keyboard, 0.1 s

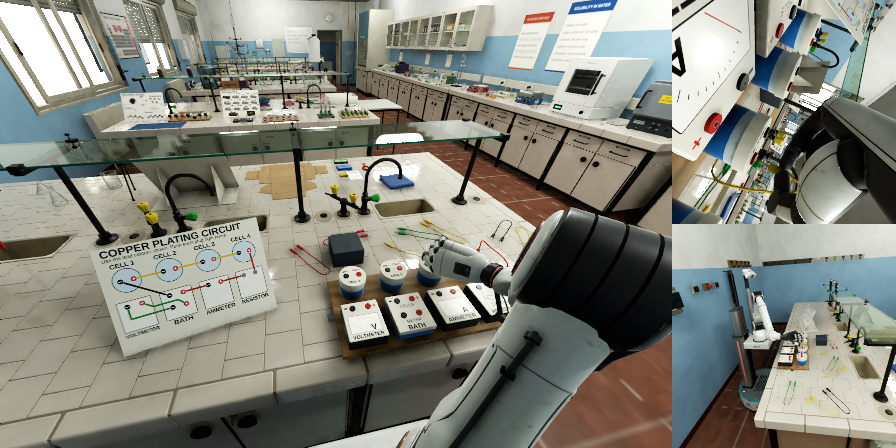R 347 556 621, 15 30 94, -99 2 15, 0, tips 25 51 155, 26 77 157, 10 64 89, -14 61 80, -31 59 73. Base. Camera 1599, 0 58 81, 100 0 0

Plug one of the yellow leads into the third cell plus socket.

> a1 f2 s1
